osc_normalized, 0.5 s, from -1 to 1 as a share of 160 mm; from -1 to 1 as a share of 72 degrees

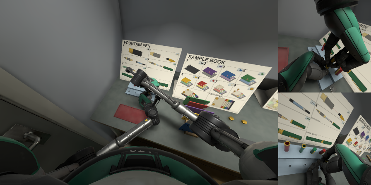R 483 -58 88, 1 0 -100, 69 -73 1, 0, tips 18 39 124, 23 49 124, 7 58 126, -10 43 56, -22 41 51. L 482 -59 48, 76 -41 -50, -47 -88 0, 0, tips 14 -40 125, 23 -52 124, 5 -57 126, -10 -43 56, -22 -42 51. Base. Head 1 50. Camera 99 1 572, 60 1 -80, 2 -100 0

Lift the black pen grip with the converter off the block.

[0.000, 0.000, 0.000, 0.000, 0.000, 0.000, 0.89, -0.021, -0.114, 0.035, 0.000, 0.017, -0.001, 0.006, 0.096, 0.043, 0.000, 0.000, 0.000, 0.000, 0.000, 0.000, 0.000, 0.000, 0.000, 0.000, 0.000, 0.000, 0.99, 0.000, 0.000, 0.000, 0.002, -0.008, 0.001, 0.000, 0.000, 0.000, 0.000, 0.000, 0.000, 0.000, 0.000, 0.000, 0.000, 0.000, 0.000, 0.000, 0.000]
